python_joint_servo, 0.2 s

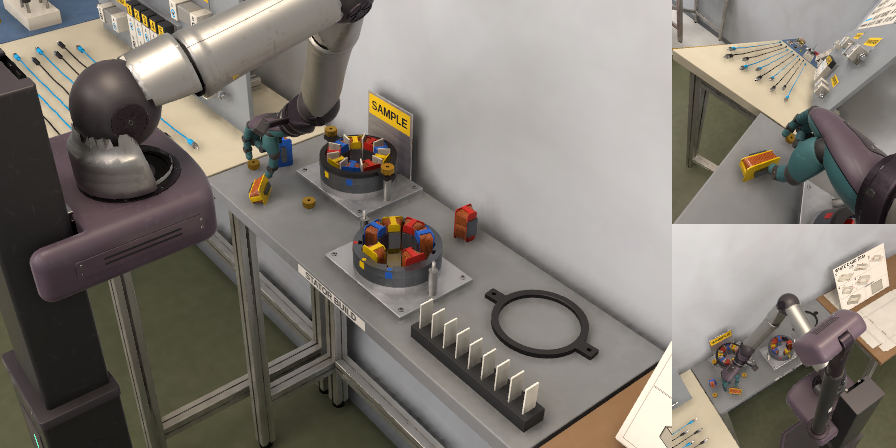R joints 5 76 34 91 -140 -26 55, 432 309 920, -12 19 -97, -9 97 20, 32, tips 15 14 124, 15 78 125, 6 44 74, -10 40 66, -21 39 59. Torso joints 881. Base. Camera -268 -969 1806, 46 67 -58, 81 -58 -2
arm.servo_j([0.084, 1.323, 0.587, 1.592, -2.451, -0.460, 0.959])
arm.gripper.move(0.032)
arm.move_thumb(0.015, 0.014, 0.124)
arm.move_index(0.015, 0.078, 0.125)
arm.move_middle(0.006, 0.044, 0.074)
arm.move_ring(-0.010, 0.040, 0.066)
arm.move_little(-0.021, 0.039, 0.059)
torso.move(0.881)
base.move(0.000, 0.000, 0.000)

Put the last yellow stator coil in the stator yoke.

arm.servo_j([-0.067, 1.247, 0.465, 1.549, -2.486, -0.536, 0.924])
arm.gripper.move(0.027)
arm.move_thumb(0.015, 0.019, 0.124)
arm.move_index(0.015, 0.074, 0.125)
arm.move_middle(0.007, 0.044, 0.074)
arm.move_ring(-0.011, 0.040, 0.066)
